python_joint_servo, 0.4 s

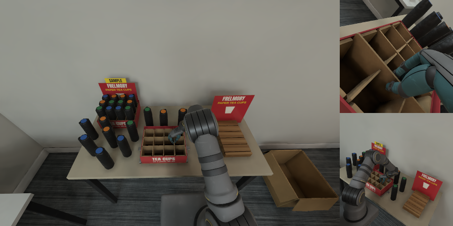R joints -20 51 -24 92 -115 -67 44, 472 122 840, -2 3 -100, -13 99 4, 0, tips 13 34 104, 17 45 105, 3 43 105. Torso joints 567. Base. Camera 21 157 1541, 70 -2 -71, -2 -100 0
arm.servo_j([-0.345, 0.882, -0.410, 1.609, -2.003, -1.172, 0.762])
arm.gripper.move(0.000)
arm.move_thumb(0.013, 0.034, 0.104)
arm.move_index(0.017, 0.045, 0.105)
arm.move_middle(0.003, 0.043, 0.105)
torso.move(0.567)
base.move(0.000, 0.000, 0.000)

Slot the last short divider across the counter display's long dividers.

arm.servo_j([-0.338, 0.909, -0.401, 1.601, -1.989, -1.158, 0.743])
arm.gripper.move(0.001)
arm.move_thumb(0.012, 0.032, 0.105)
arm.move_index(0.017, 0.047, 0.105)
arm.move_middle(0.003, 0.044, 0.105)
